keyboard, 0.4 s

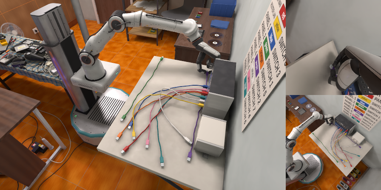R 356 681 792, -7 86 -50, 99 -1 -16, 0, tips 24 50 154, 26 82 156, 9 62 96, -14 57 86, -30 57 78. Base. Camera 698, -4 73 68, 100 5 0

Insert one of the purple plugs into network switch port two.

> a38 r1 w26 q14 j1 x1 thumb 1 4 -1 index 1 -4 -2 middle 0 1 -6 ring 0 1 -4 little -1 2 -5
